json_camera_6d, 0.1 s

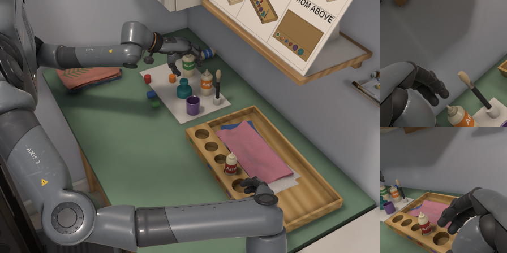R 110 162 1008, -49 6 87, 71 -55 44, 50, tips 16 14 124, 27 80 124, 6 80 125, -16 80 121. L -7 -195 1419, 32 59 74, -88 48 0, 58, tips 17 -10 124, 27 -84 125, 6 -84 125, -13 -40 66. Camera 991, -1 -72 -69
{"right": {"position": [0.110, 0.162, 1.008], "rotation": [-0.500, -0.836, -0.227, 0.711, -0.546, 0.444], "gripper": 0.050, "thumb": [0.016, 0.014, 0.124], "index": [0.027, 0.080, 0.124], "middle": [0.006, 0.080, 0.125], "ring": [-0.016, 0.080, 0.121]}, "left": {"position": [-0.007, -0.195, 1.419], "rotation": [0.353, 0.646, -0.676, -0.878, 0.479, -0.001], "gripper": 0.058, "thumb": [0.017, -0.010, 0.124], "index": [0.027, -0.084, 0.125], "middle": [0.006, -0.084, 0.125], "ring": [-0.013, -0.040, 0.066]}}

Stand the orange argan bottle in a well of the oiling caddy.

{"right": {"position": [0.110, 0.162, 1.008], "rotation": [-0.501, -0.836, -0.226, 0.711, -0.546, 0.444], "gripper": 0.050, "thumb": [0.016, 0.014, 0.124], "index": [0.026, 0.080, 0.124], "middle": [0.006, 0.080, 0.125], "ring": [-0.015, 0.080, 0.121]}, "left": {"position": [-0.004, -0.197, 1.421], "rotation": [0.353, 0.646, -0.676, -0.878, 0.478, -0.001], "gripper": 0.058, "thumb": [0.017, -0.009, 0.124], "index": [0.027, -0.084, 0.125], "middle": [0.006, -0.084, 0.125], "ring": [-0.013, -0.040, 0.067]}}
